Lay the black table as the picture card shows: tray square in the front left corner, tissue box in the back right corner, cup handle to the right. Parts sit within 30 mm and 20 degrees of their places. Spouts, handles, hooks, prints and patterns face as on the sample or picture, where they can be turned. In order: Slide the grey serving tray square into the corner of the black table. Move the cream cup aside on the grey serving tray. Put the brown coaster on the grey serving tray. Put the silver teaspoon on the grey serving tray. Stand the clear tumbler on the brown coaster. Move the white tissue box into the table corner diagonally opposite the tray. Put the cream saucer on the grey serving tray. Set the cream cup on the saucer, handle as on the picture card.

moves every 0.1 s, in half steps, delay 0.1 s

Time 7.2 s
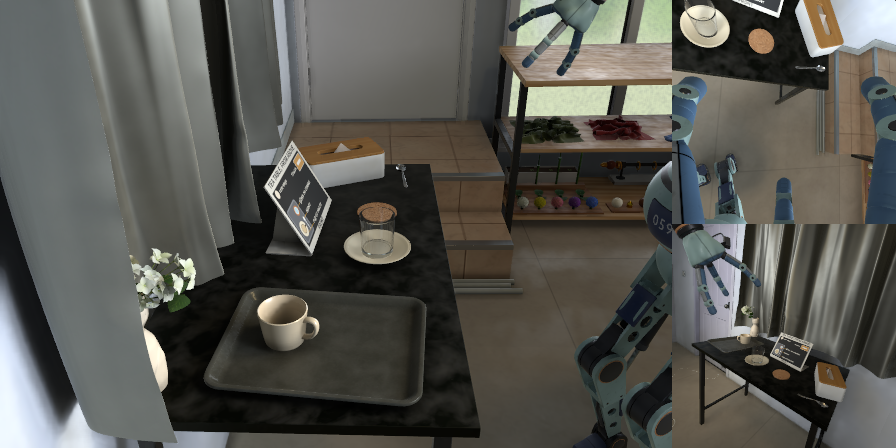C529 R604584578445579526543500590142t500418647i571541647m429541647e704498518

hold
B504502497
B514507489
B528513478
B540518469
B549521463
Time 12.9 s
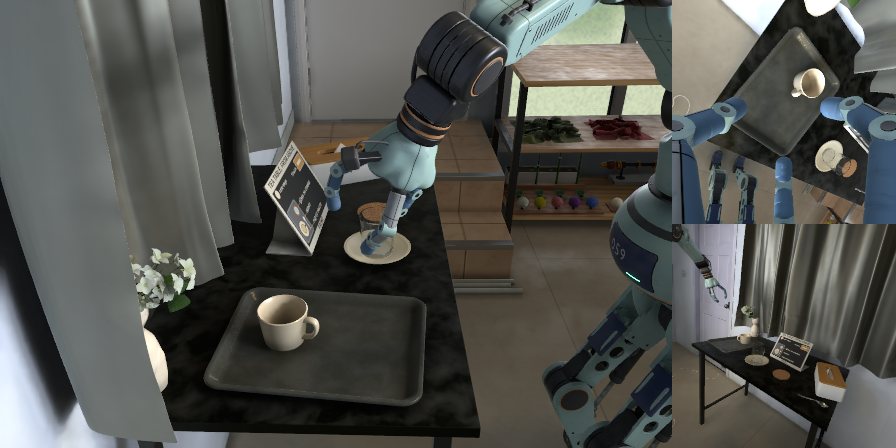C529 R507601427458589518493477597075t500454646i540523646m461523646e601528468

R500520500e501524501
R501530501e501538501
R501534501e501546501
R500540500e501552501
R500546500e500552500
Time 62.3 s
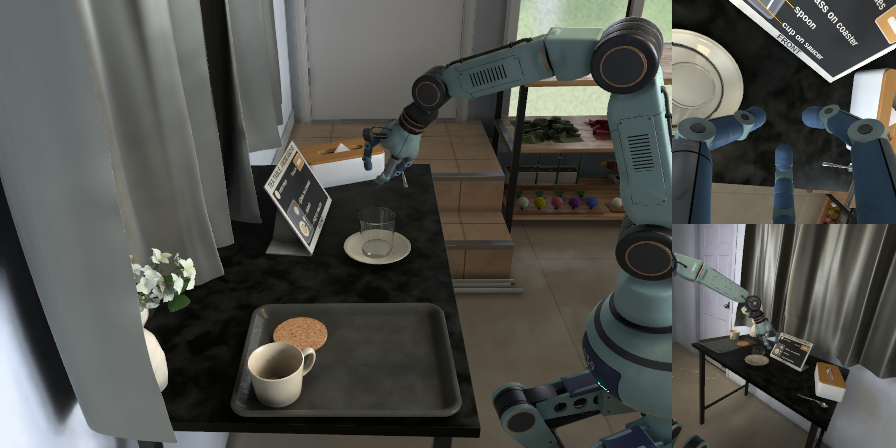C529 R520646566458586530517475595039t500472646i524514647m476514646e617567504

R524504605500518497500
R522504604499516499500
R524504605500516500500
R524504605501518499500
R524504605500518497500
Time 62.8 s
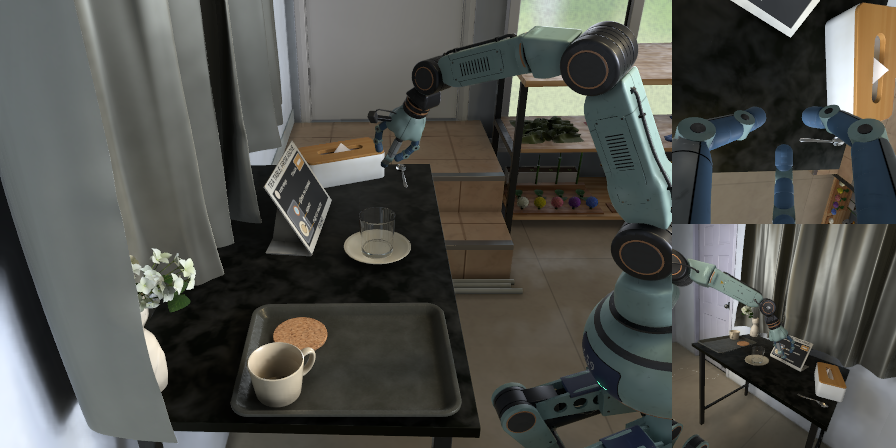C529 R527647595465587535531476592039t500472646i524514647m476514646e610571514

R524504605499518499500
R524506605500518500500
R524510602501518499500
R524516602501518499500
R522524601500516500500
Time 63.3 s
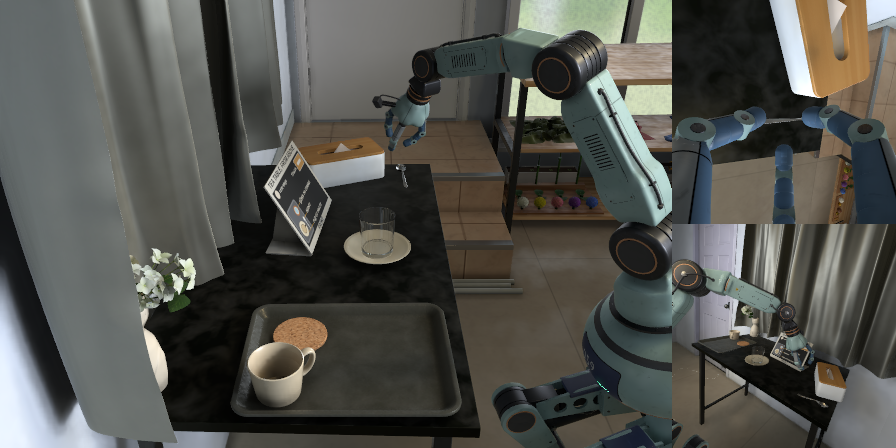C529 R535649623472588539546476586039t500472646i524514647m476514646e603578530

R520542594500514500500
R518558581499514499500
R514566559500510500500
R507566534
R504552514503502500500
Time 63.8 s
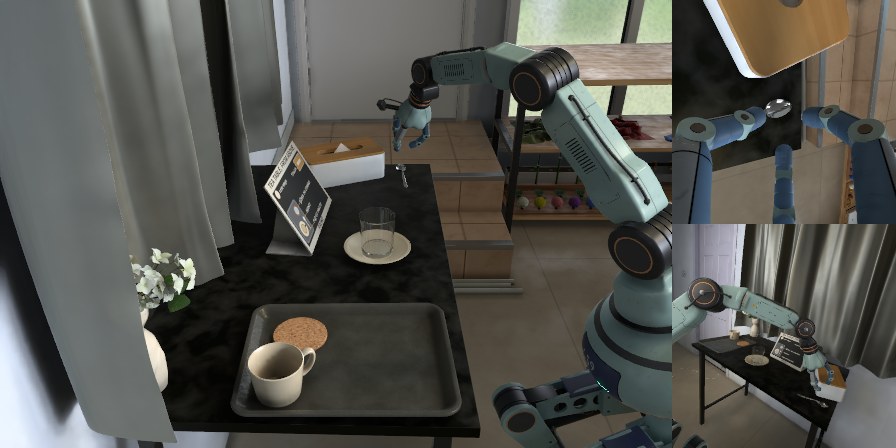C529 R541661646478589541556477580039t500472646i524514647m476514646e599589547

R500534506
R500516500
R499504499500500500500
hold
R500500500
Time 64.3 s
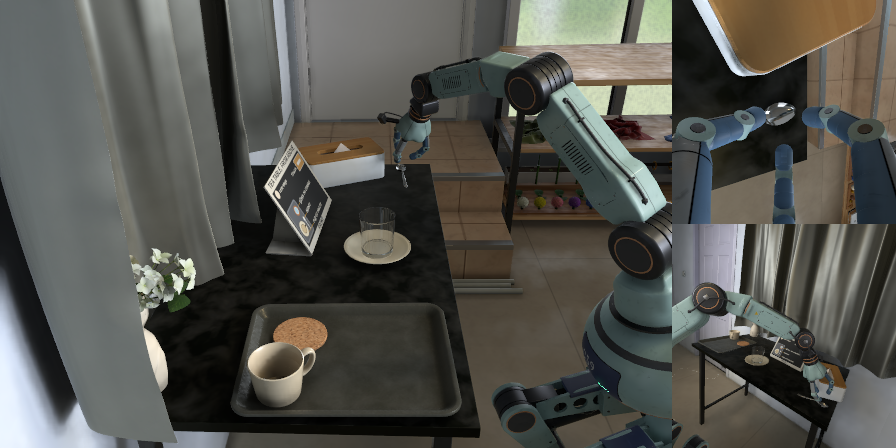C529 R541669648478588542557476579039t500472646i524514647m476514646e598592549

Rt500504500i496497500m504498500
R500508500
R500516500t500500501i499499500m501500500
R500528500t500503499i494497498m505497498
R500538500500498500500t500499500i499499500m500499500
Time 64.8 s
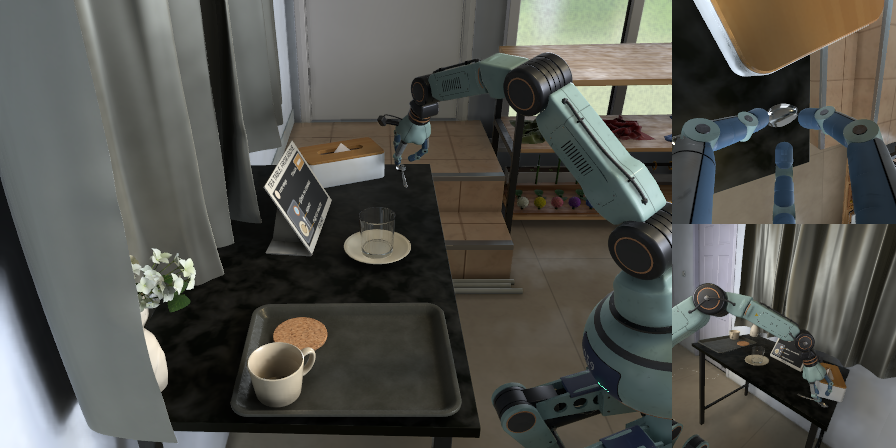C529 R541672648479588542557476579033t500475647i521512647m479513646e597592550

R499538501t500504499i495497498m504497499
R499530501t500506498i493496497m507496497
R500522500t500509497i490494495m510494496
R501516499t500499501i504502501m498502501
R500508500i507504503
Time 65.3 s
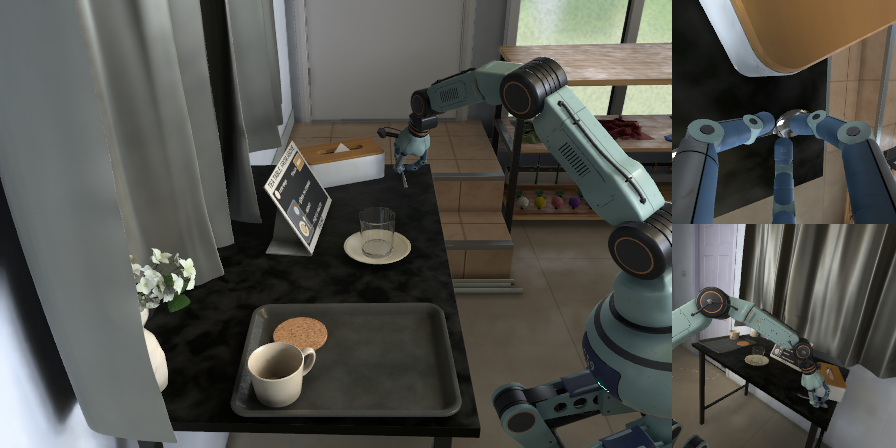C529 R541680648478588542556476579014t500483644i512507643m487507643e596594551

R500502500m493504503
Rt500494503
Rt500494502
Rt500501502i496498500m502499501
Rt500502501
R500506500t500503501m503498501
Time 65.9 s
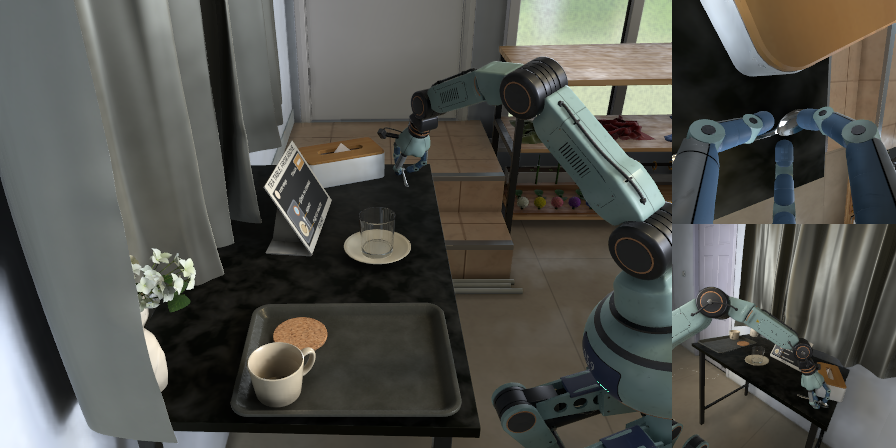C529 R541680648478588542556476579024t500481646i518511647m482511646e596594551

Rt500504500i496498500m504497500
Ri496498500m503497500
Rt500503501i496498500m503497500
Rt500503501i496497500m503497500
Rt500503501i496497500m503497500
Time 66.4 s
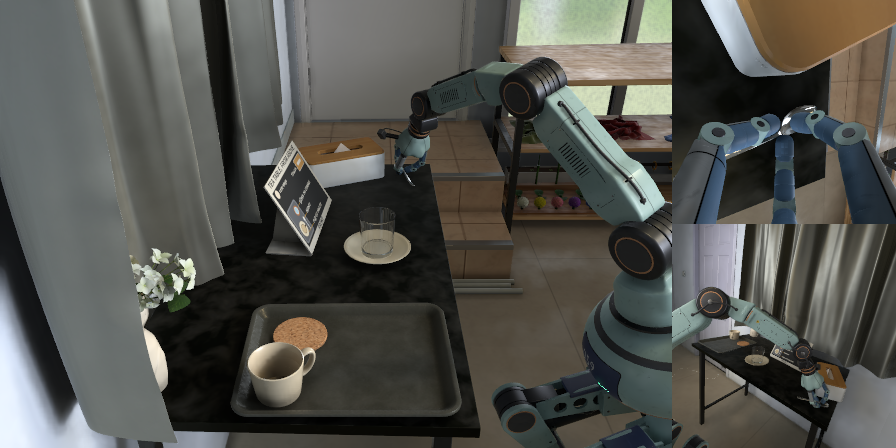C529 R541680648478588542556476579012t500488646i513508647m488508646e596594551

Rt500504500i496497500m504497500
Rt500504500i495498500m504498500
Rt500499500i495498500m499500500
Ri495497500
Rt500502499i497498498m503497498
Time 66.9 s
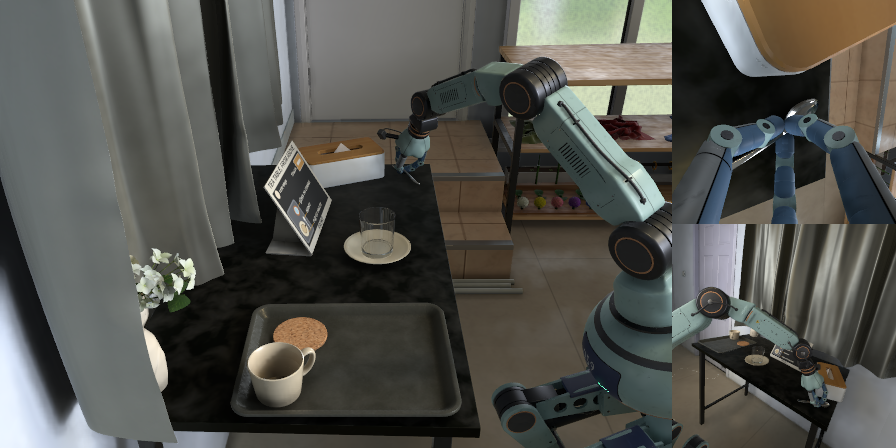C529 R541680648478588542556476579003t500491646i508505647m490507647e596594551

Rt500506498i495496496m508495496
Rm508495496
hold
Ri495497496m506495497
R501504501
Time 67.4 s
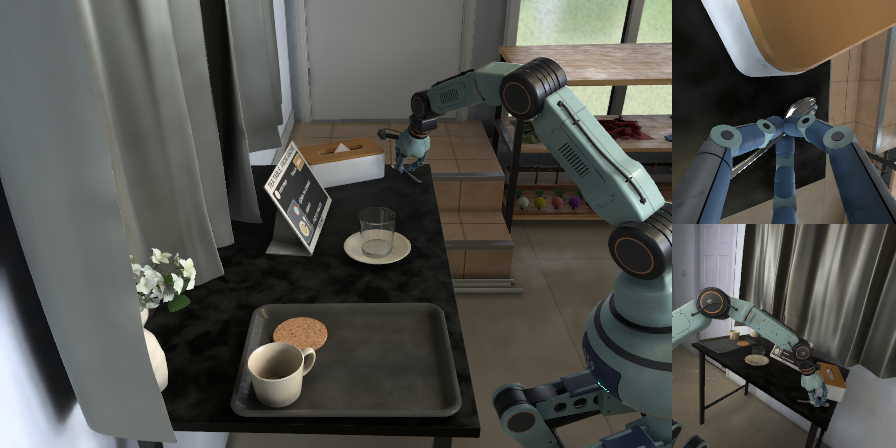C529 R541680648478588542556476579001t500492646i507504646m492506646e596595551

hold
hold
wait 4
R501492501
R501478501i495496497m505494497
R500450500i496497498m504495498
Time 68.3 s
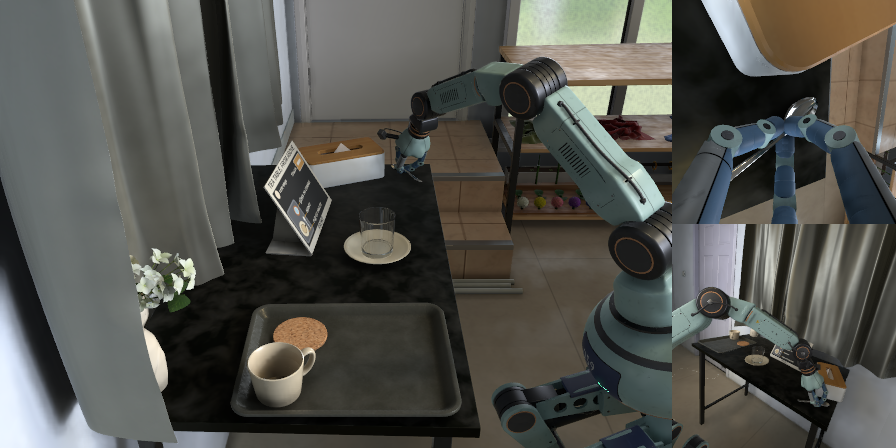C529 R541680648478588542556476579001t500492646i507504646m492506646e596594551

R500430497t500504498i497497499m503496498
R500422492
R498426482500496500500
R492438452500492500500
R489450420500486500500
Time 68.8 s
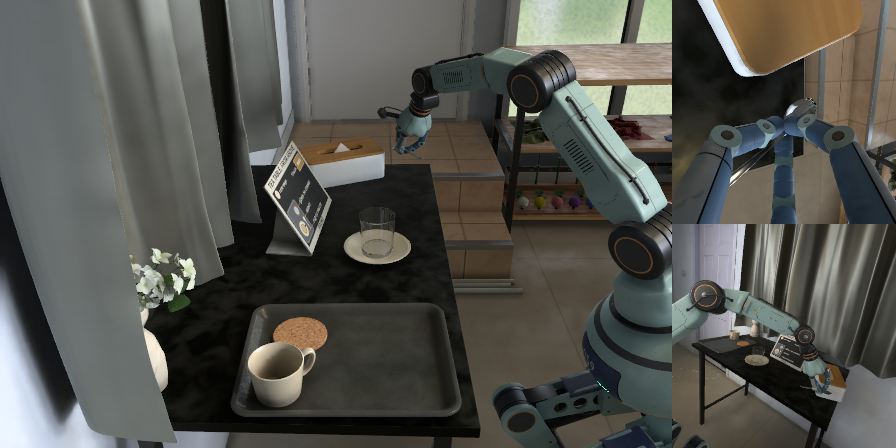C529 R541663646478588542555476580001t500492646i507504647m492505646e599589547

R486462399499482499500
R486474396499482499500
R485484392499482499500t500505498i495496497m504497498
R485490392500482500500t500505497m505497497
R485490392499480501500t500506497i495496496
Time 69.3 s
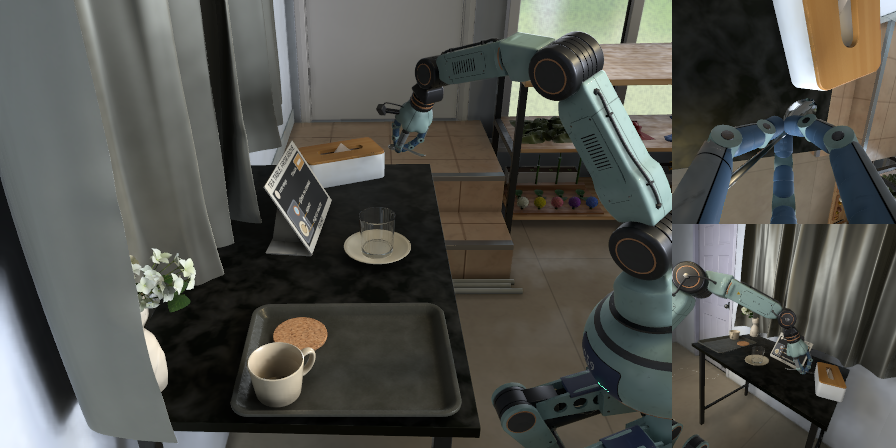C529 R536654621472588538542476587001t500492646i507504647m492504646e604577529

R486490390497480500500t500505498i496496497m505498498
R486492390499482499500t500505498i495496497
R485492392499482499500t500505497m505497497
R484492389499480499500
R486490390497480500500i494495496
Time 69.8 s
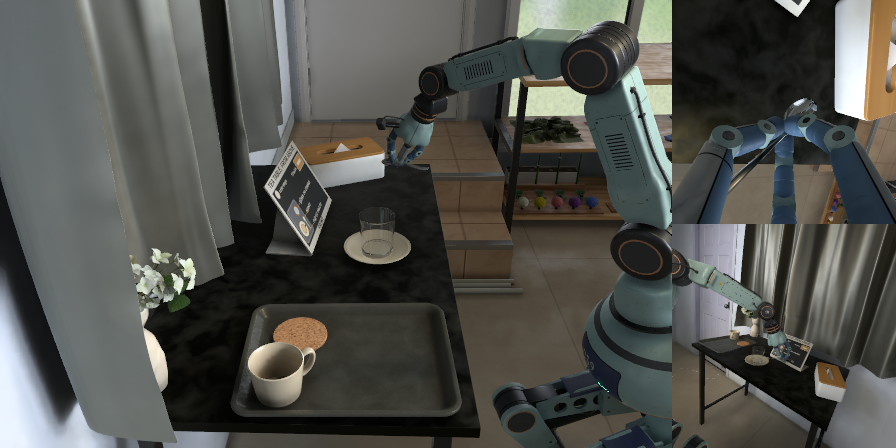C529 R531651591466588533527476593001t500493646i507504646m492505646e612570512

R485490392497480500500
R485492392500482500500
R484492389500482500500
R486490390497480500500
R486492390497480500500
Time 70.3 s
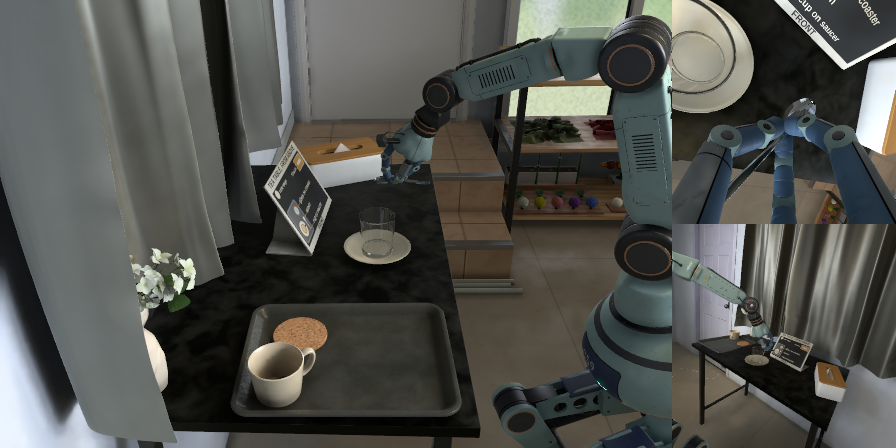C529 R527649561460588526510475596000t500493646i507504646m492504646e622566501

R485492392499480499500
R483492390499480499500m505498498
R483490390497480500500
R485490392499482501500
R485490392500482500500
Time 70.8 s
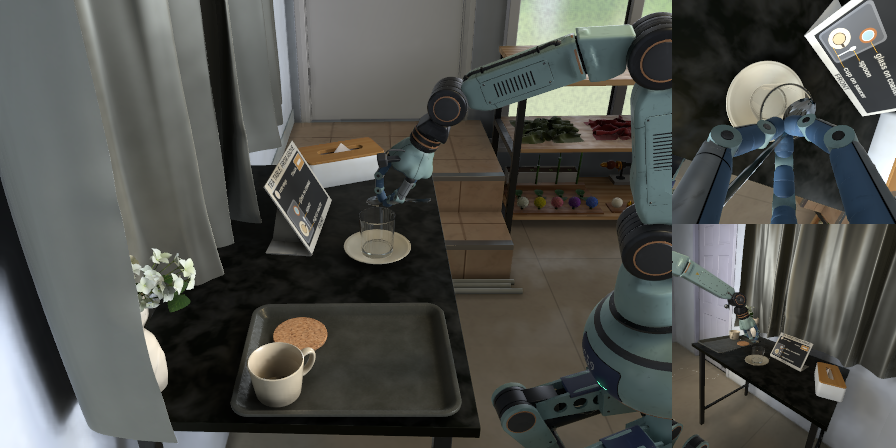C529 R522647531457588518492476597000t500493646i507504646m492505646e629564498

R483490390499480499500
R483492390497480500500
R484494389497480500500
R484496389497480500500
R485504392500480500500
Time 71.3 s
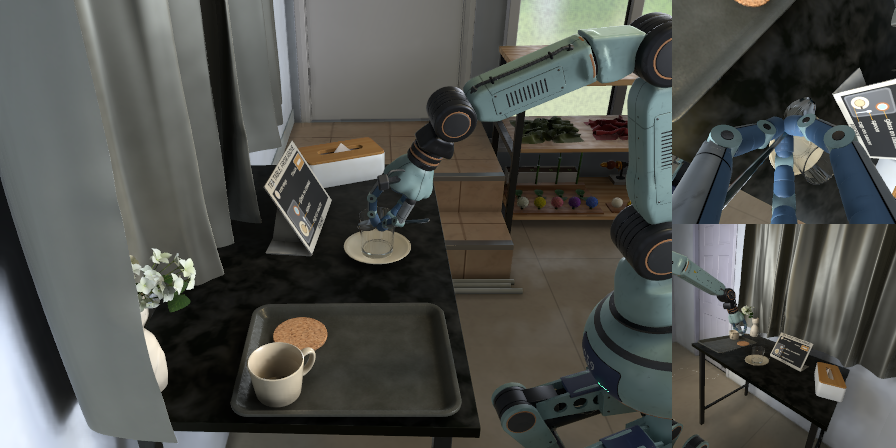C529 R517644501454588510475476594000t500493646i507504646m492505646e629564499

R483512396500482500500
R486526412497484500500
R488544433497488500500
R494564462
R496580486499496501500
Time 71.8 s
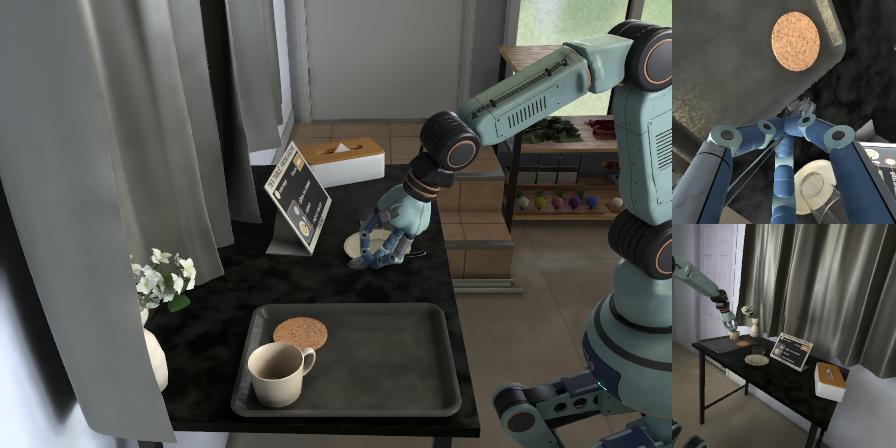C529 R512650476453588503461476589000t500493646i507503646m492505646e621566498

R499586499
R500580503500500500500
R501558501
R500538500
R500518500
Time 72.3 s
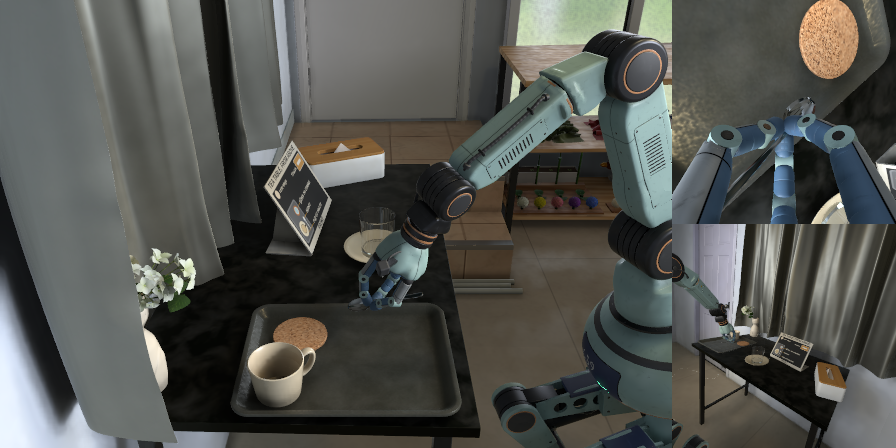C529 R512670474453588502460476589000t500493646i507503646m493505646e613569495

hold
hold
hold
R500506500
R500514500
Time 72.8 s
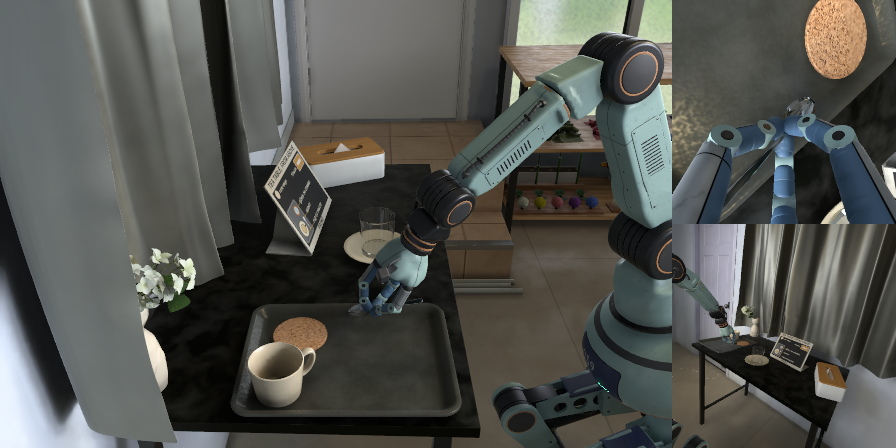C529 R512672474453588502460477589000t500493646i507503646m493505646e612570495

R500524500
R500528500
R500524500
R500518500
hold
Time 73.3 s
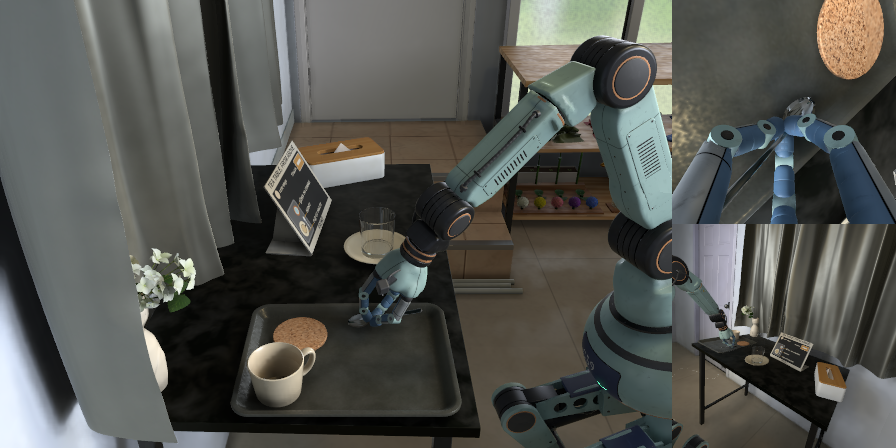C529 R512678474453588502460477589000t500493646i507503646m493505646e609571494

hold
hold
R500498500t500502499i497498498m503499499
R499496501t500499500i499500500m500499500
Rt500498500i502501500m498501500
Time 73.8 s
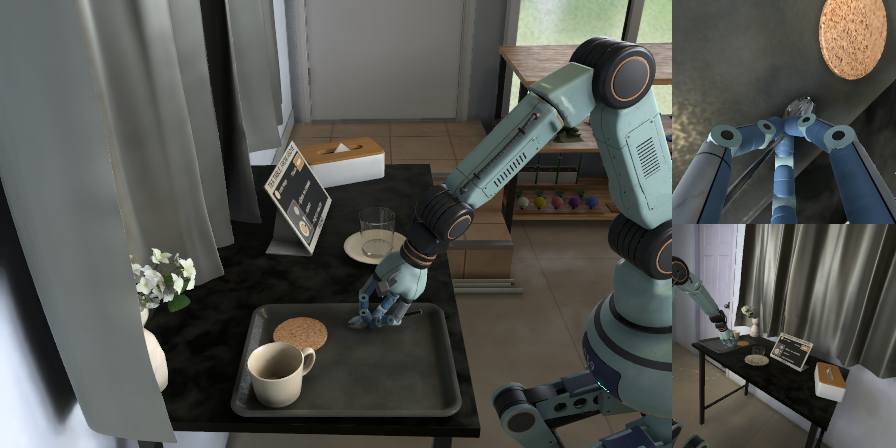C529 R512679474453588502460477589001t500492646i508504646m492505646e608571494

R500498500t500496500i504502500m496502500
Rt500489500i510506500m491506500
Rt500487500i511507500m490506500
Rt500491500i508505500
Rm496502500
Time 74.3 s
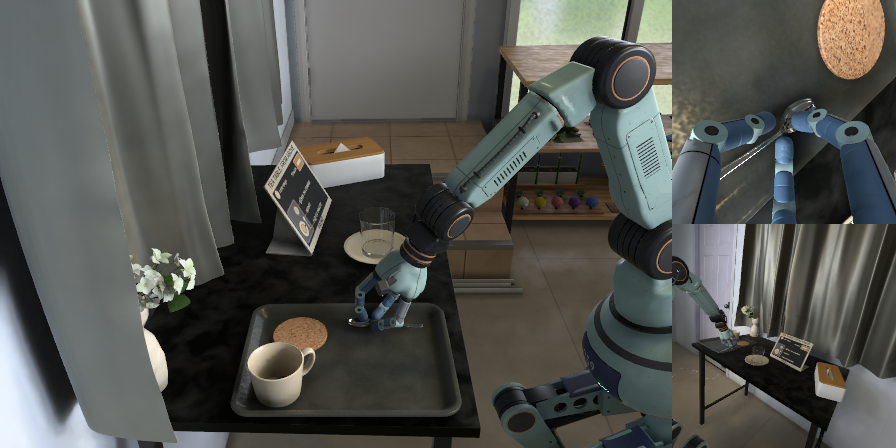C529 R512678474453588502460477589023t500480646i517509646m484510646e608571494

hold
hold
hold
hold
R501490501t500487500i511507500m489506500
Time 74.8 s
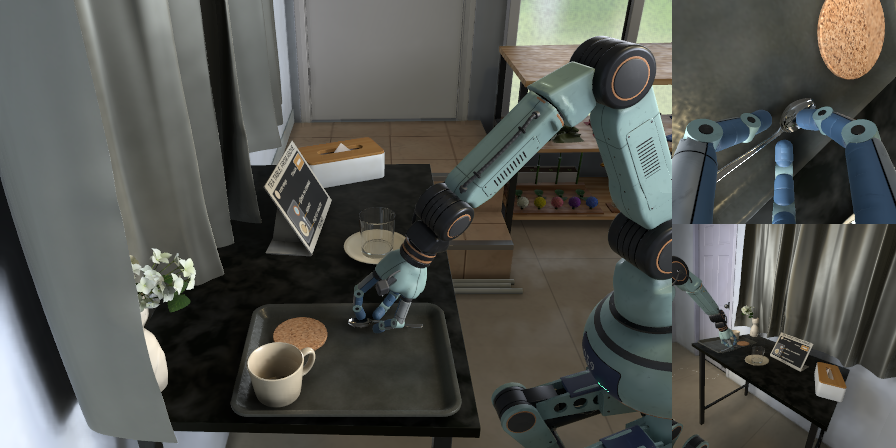C529 R512678474453588502460477589027t500478646i519511646m481511646e608571494

R501476501t500475500i521513500m479512500
R500458508t500467501i530518500m470517500
R502442518t500463500i533519500m466520500
R503430538
R503426556t500485499i514508499
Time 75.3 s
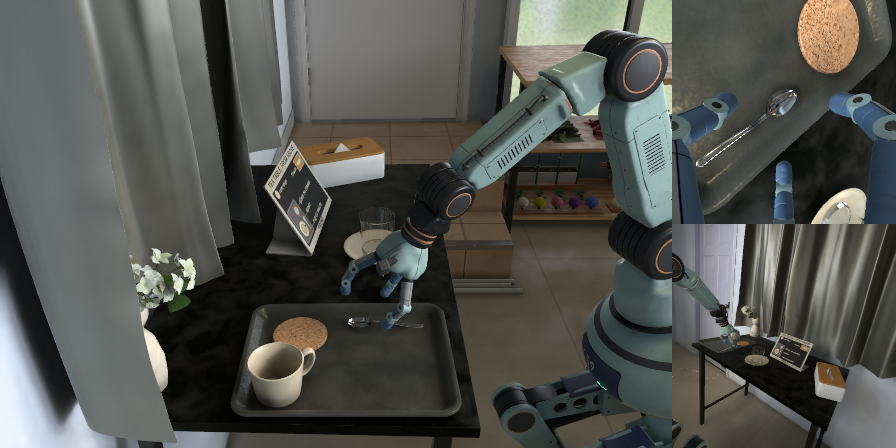C529 R512668477453588502460477589104t500439647i551530648m448530648e613569496

R504434573m495503499
R506444583501500501500t500498500
R505452590500500503500
R505460593
R505464596
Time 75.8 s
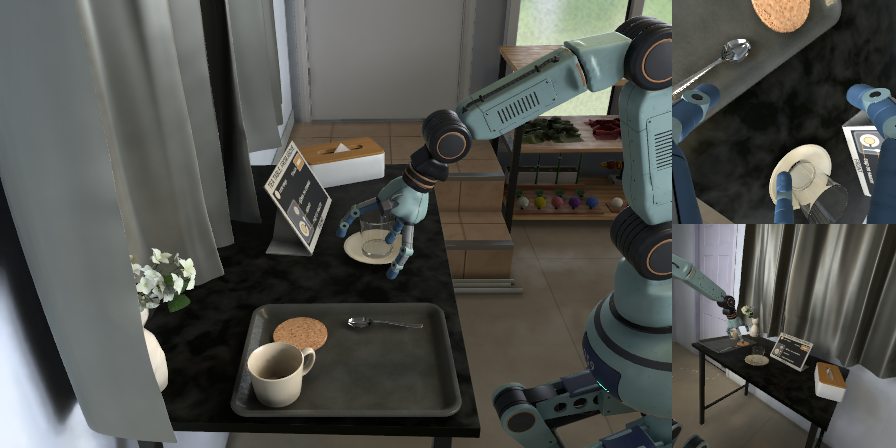C529 R514652499452588502460476589124t500430646i560535647m440535647e625565499

R504468598501500501500
R504474598
R504478598
R505486596501502501500
R505498593
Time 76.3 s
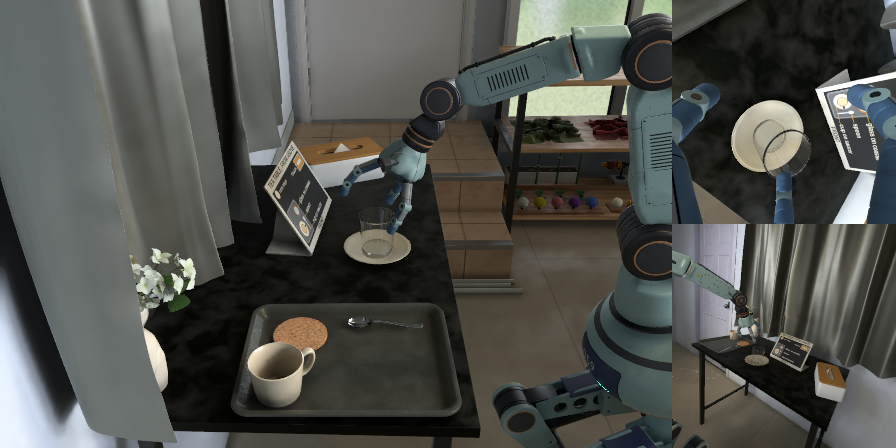C529 R516644525451587502461476589124t500429646i560535647m440535647e626565499

R504516576501500501500
R501530552501500501500
R501532528
R501526511
hold
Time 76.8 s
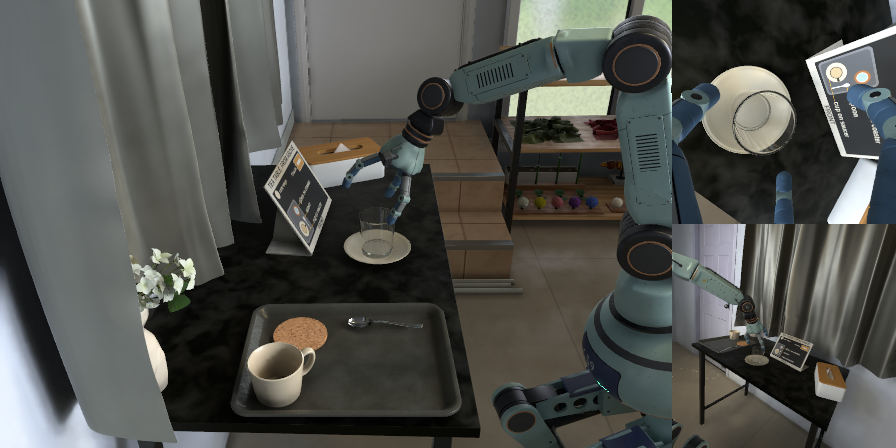C529 R517650540450587502462476589124t500429647i560535647m440535647e621566501

hold
R499500499
hold
hold
hold
R501512501t500507500i495497500m504497500
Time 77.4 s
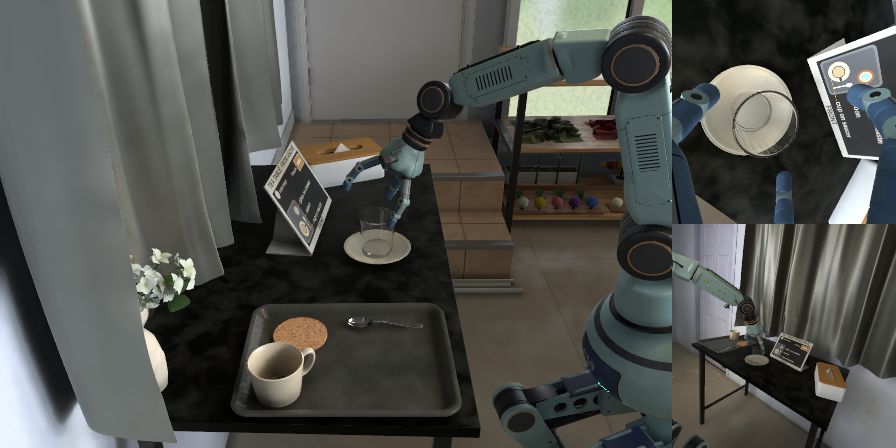C529 R517651540450587503462475589124t500429647i560535647m440535647e621566501

R501526501
R500546503m504497500
R500562503i495497500m505498500
R499560501m505498500
R500552500t500501500m504498500
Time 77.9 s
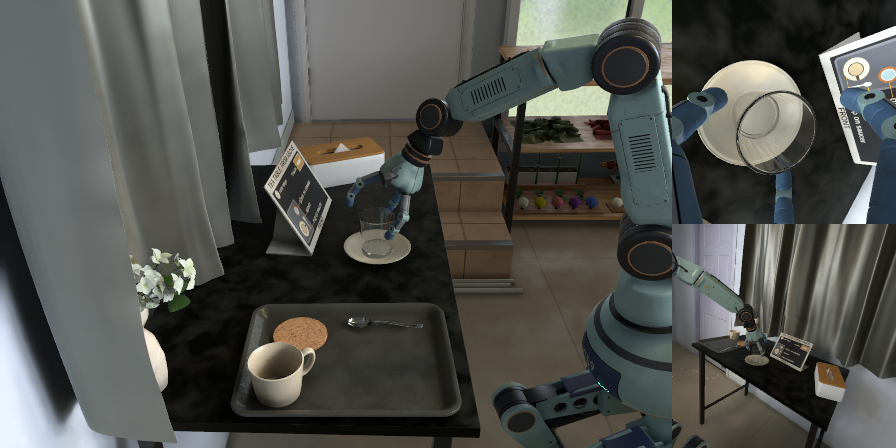C529 R517662541450587503462475589110t500436647i554531646m445532647e618567503

R501536499t500503500
R501524499t500499500i499499500
R500512500t500503500i494496500m506496500
Rt500502500i499500500m500499500
Ri501501500m499500500
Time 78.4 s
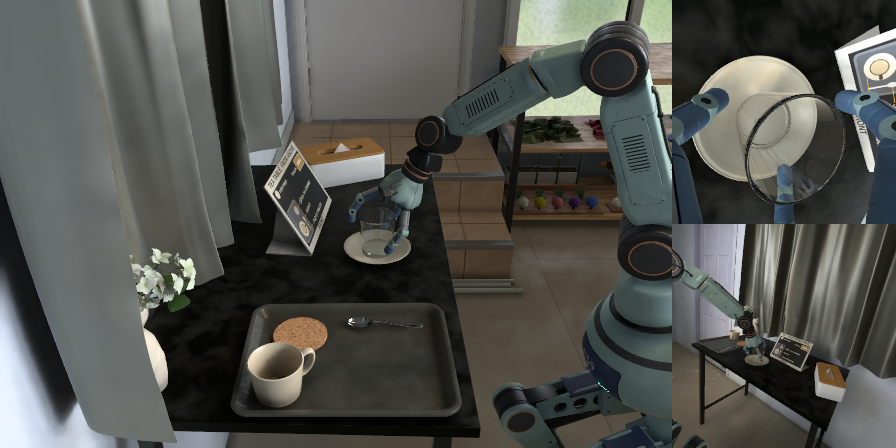C529 R517669541450587503462475589102t500438647i550529646m450529646e614568504

hold
Rt500505500i494496500m506497500
Rt500512500i489494500m511494500
Ri489494500
Rt500509500i490494500m511494500
Rt500505500i490494500m510494500
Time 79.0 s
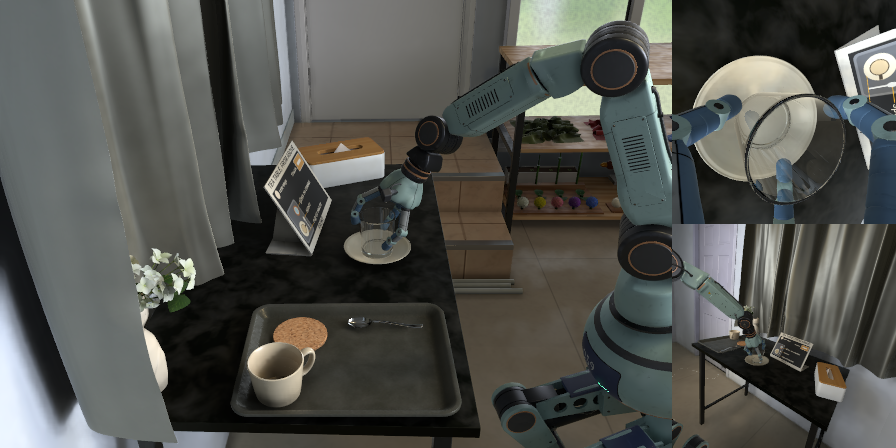C529 R517669541450587503462475589082t500450647i542524647m458524647e614568504

Rt500505500i501500500m503499500
Rt500501500i497499500m502499500
Rt500506499i491496498m508496498
Rt500510498i484492497m514492497
Rt500511499i484491497m515491497
Rt500511498
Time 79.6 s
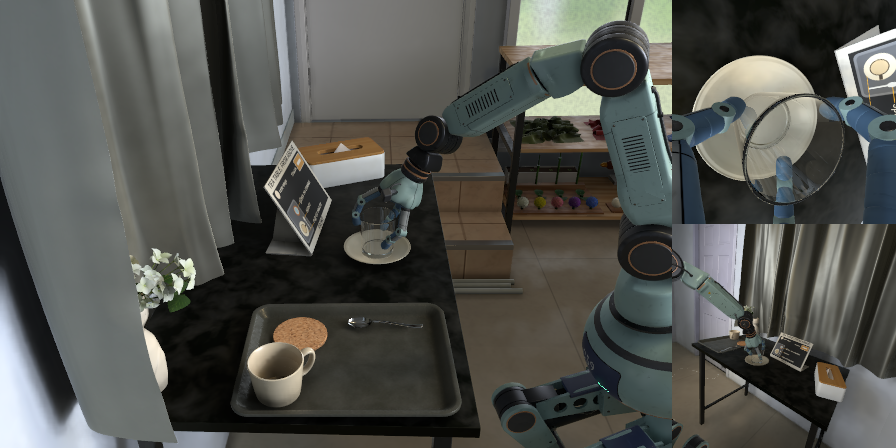C529 R517669541450587503462475589075t500453646i539522646m461523646e614568504

hold
hold
R500490500
R498478496
R492464482
R484454464
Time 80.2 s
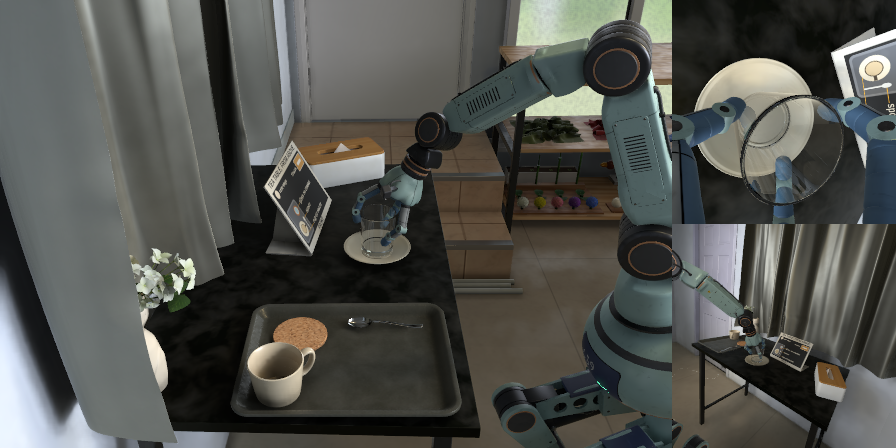C529 R517666540450587503462475589074t500453646i538522646m461522647e615568504

R470458441
R461470421
R454484410
R453492409
R453498409
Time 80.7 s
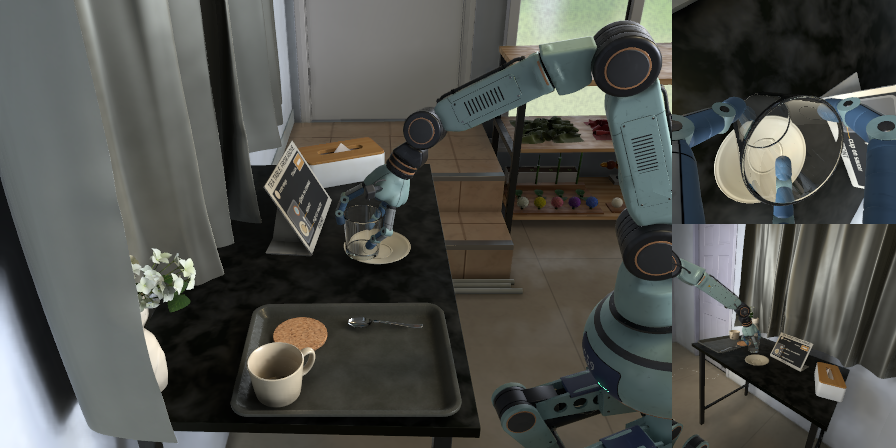C529 R506658521450587503461475589074t500453646i538522646m461522647e616568501

R454502407
R454504407
R454504407
R454504410
R453504409
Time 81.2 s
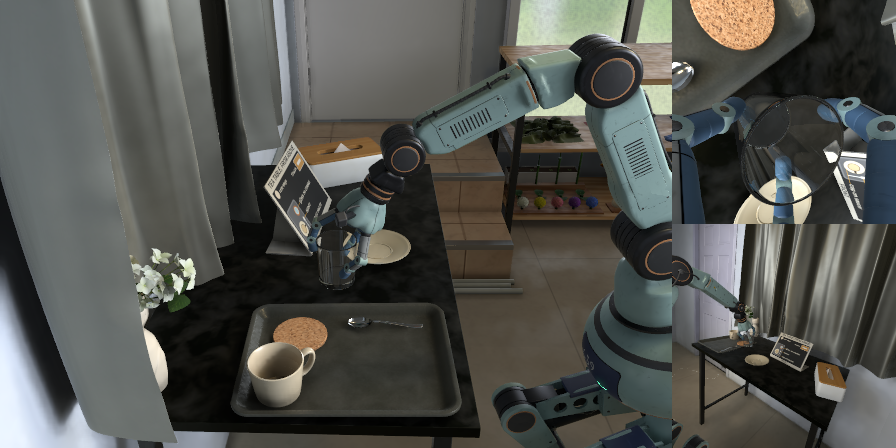C529 R493659496450587503461475589074t500453646i538522646m461522647e606572499

R454504410
R456504412
R460504418
R468504434i488492498m515492497
R478502456
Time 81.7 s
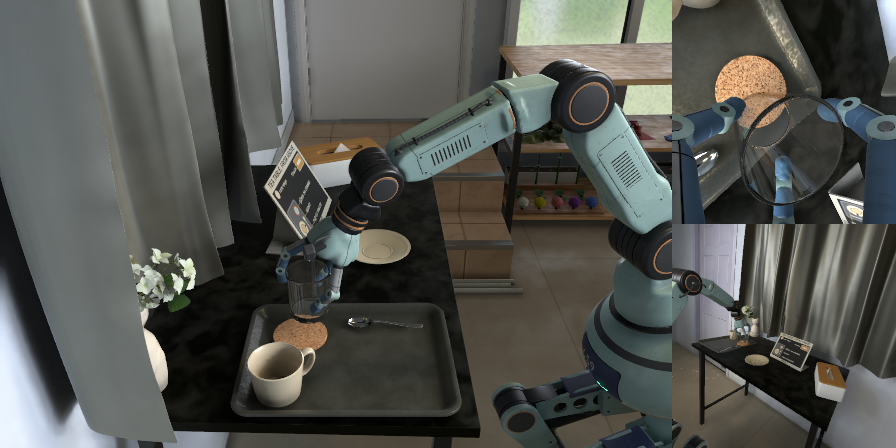C529 R481661473450587503461475589074t500453646i538522646m461522647e594580492

R486500474
R494498489
R500498497
hold
R500498500500502500500
hold
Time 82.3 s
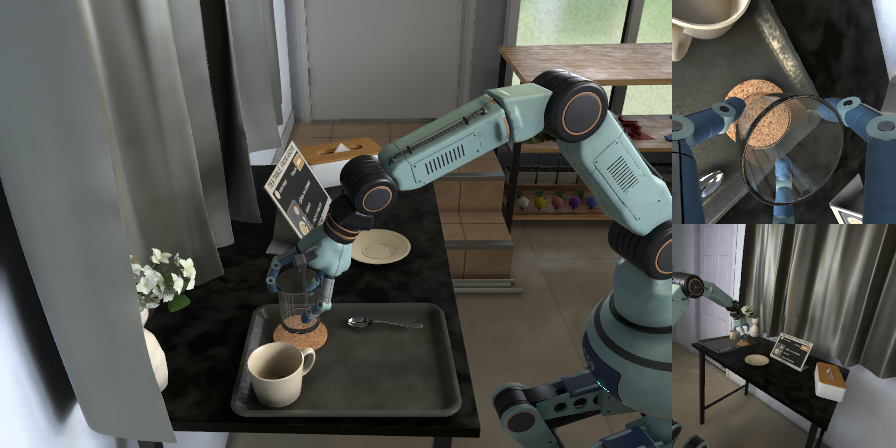C529 R478661468450587502461475589074t500453646i538522646m461522647e590583489

hold
R500506500
R499514501
R499522501
R499526501
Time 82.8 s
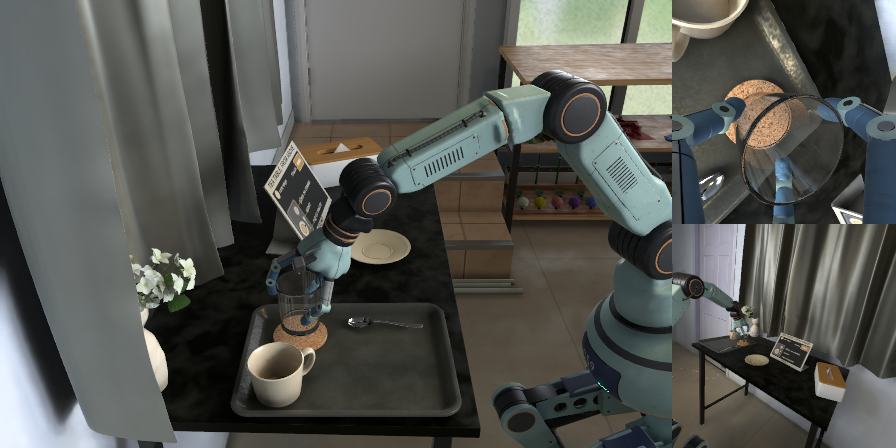C529 R478663468450587503462475589074t500453646i538522646m461522647e589583489

R500524500
R500516500
R500506500
hold
R501500501
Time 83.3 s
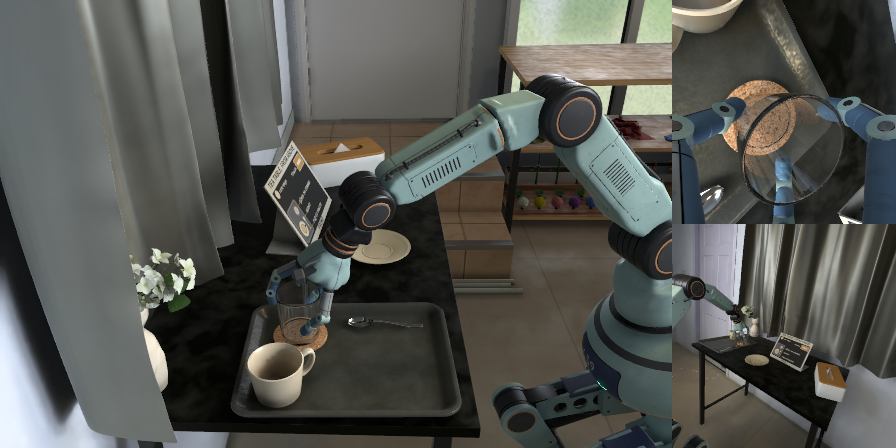C529 R477668469450587503462475589074t500453646i538522646m461522647e588585489

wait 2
Rt500508499i490494498m511493498
R500498500t500503500i497498500m504498500
Rt500499500i501501500m499501500
Rt500497500i503502500m497502500
R500498500t500495500i504502500m496503500
Rt500486500i514508500m487508500
Rt500489500m489506500
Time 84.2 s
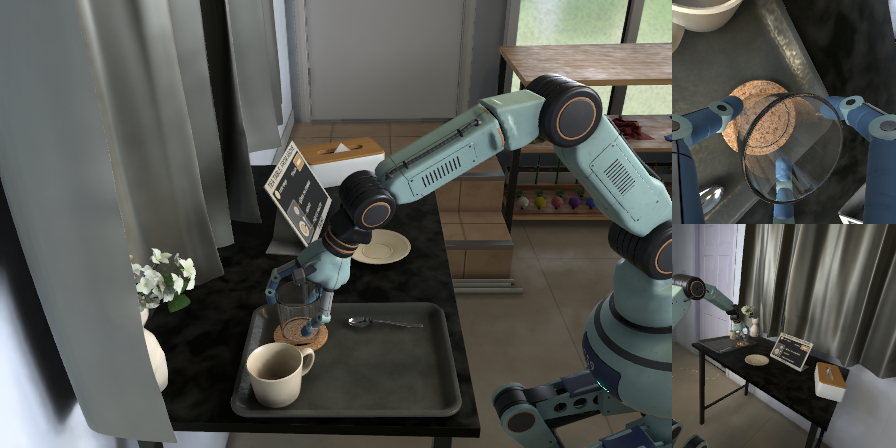C529 R477668469450587503462475589081t500450646i541523647m458524647e588585489

Rt500493500i509505500
Rt500499500i502502499m498501499
R500494500t500491500i508505500m491505500
R500482500t500480500i518511500m481511500
R501462501t500483501m483510500
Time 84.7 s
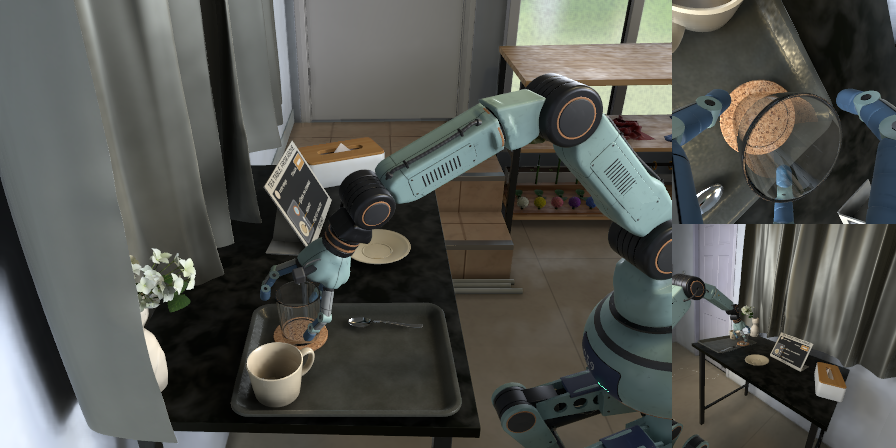C529 R477667469450587503462475589107t500438647i553531647m447530647e588584489

R504438504m489507499
R509420514504500498500t500494499
R518408527506500497500
R528408544507500495500t500498499
R540424563510500492500
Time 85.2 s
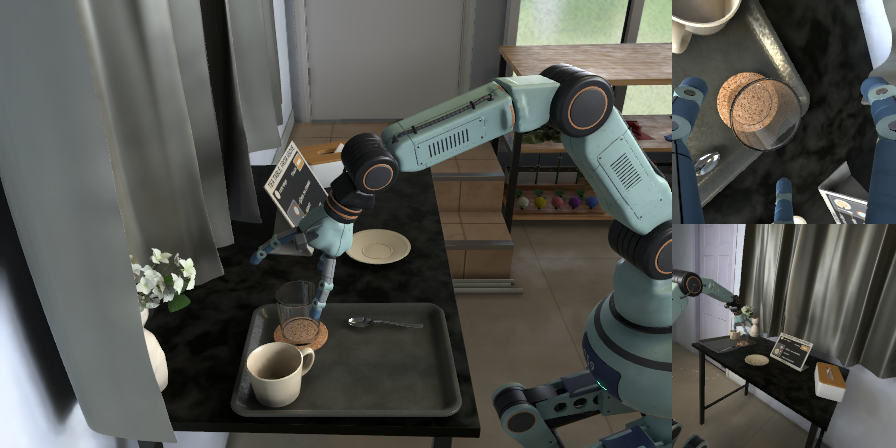C529 R480650472451587505462474588142t500418647i571541647m429541646e594580491

R549446577512500489500
R557468586515500486500
R558488590515500486500
R557502592512500487500
R559510593512500487500
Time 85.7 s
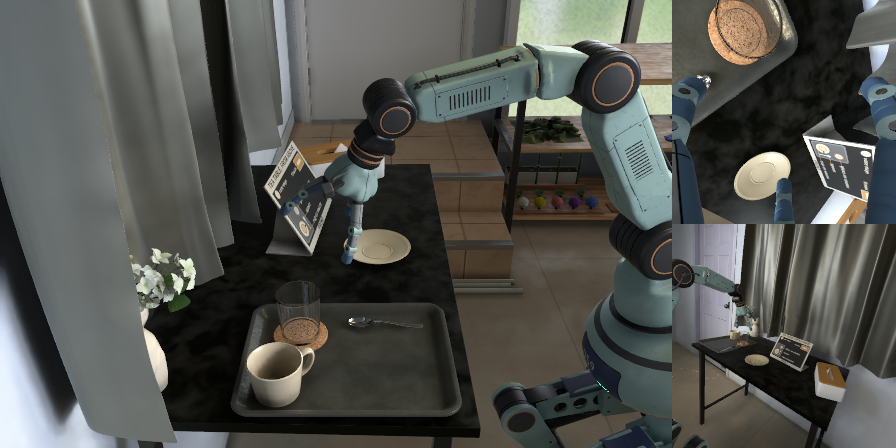C529 R493637492459590514458468585142t500418646i571541647m429541646e605573496

R559512593511500485500
R559512593509500484500
R557512592508500483500
R557512592506500484500
R557512592505498486500
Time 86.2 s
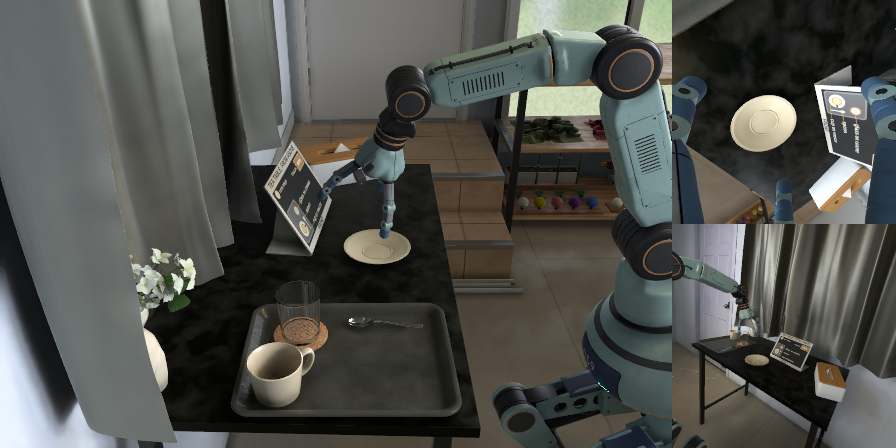C529 R510640517471594521453467582142t500418646i571541647m429541646e615568500

R559510593505498486500
R559510593502498486500
R559512593501498484500
R559512593499498486500
R557512592501498487500
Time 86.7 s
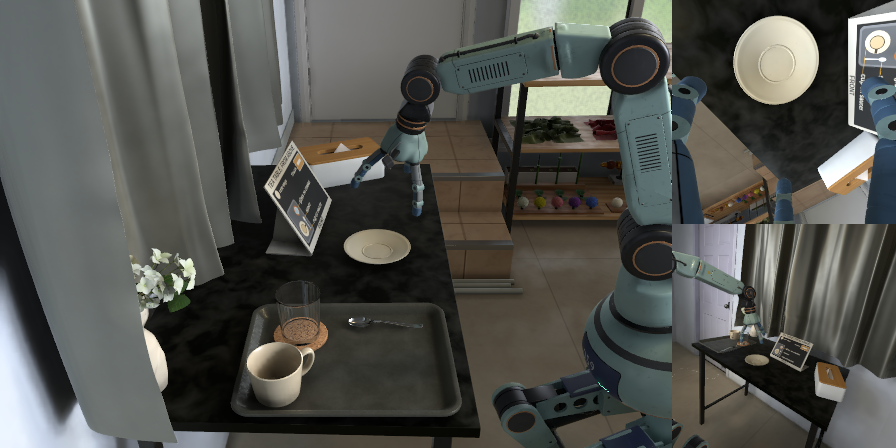C529 R527643542483596522448473581142t500418646i571541647m429541646e619567501

R557510595499498489500
R557510595498498487500
R557512595497498489500
R557512592497498489500
R559510593495498490500
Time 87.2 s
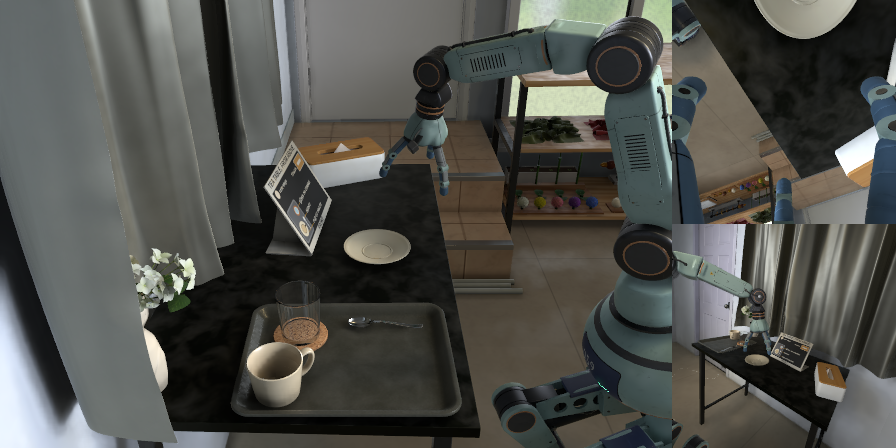C529 R544646567493598518443481580142t500418646i571541647m429541646e617567505

R554510589494498492500
R549510580495498493500
R537508560497498494500
R525506538498498496500
R512502522
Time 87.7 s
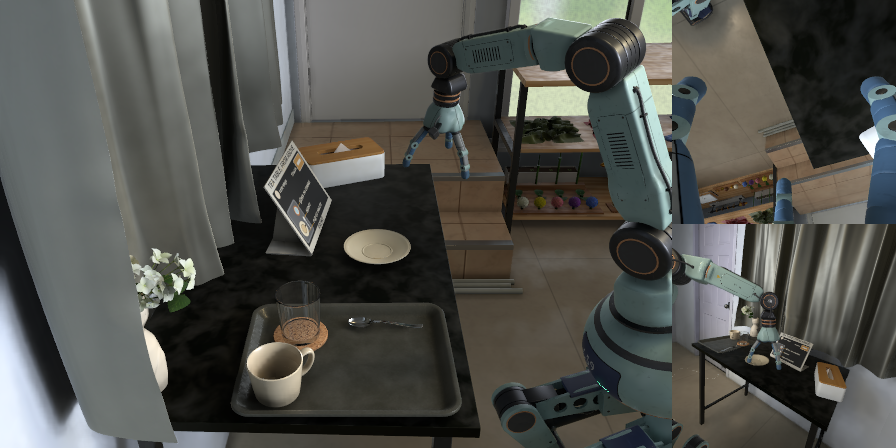C529 R558649589499599513440489580142t500418646i571541647m429541646e613570514

R506500508
R501500501500500500500
hold
hold
B500499500
